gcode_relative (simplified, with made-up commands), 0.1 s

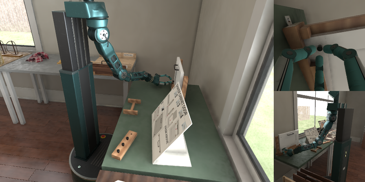R 473 464 67, 97 22 0, 14 -63 77, 19, tips 0 -17 153, 16 9 152, -15 9 153. Base. Camera 688 -969 712, -30 83 -47, 94 35 2

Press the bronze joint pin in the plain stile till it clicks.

G91 G1 X1.4 Y0.6 Z-0.1 A0.0 B0.0 C0.0 S9.5
M100 (thumb) 0.0 2.4 0.0
M100 (index) -1.6 -0.9 0.0
M100 (middle) 1.8 -1.1 0.0
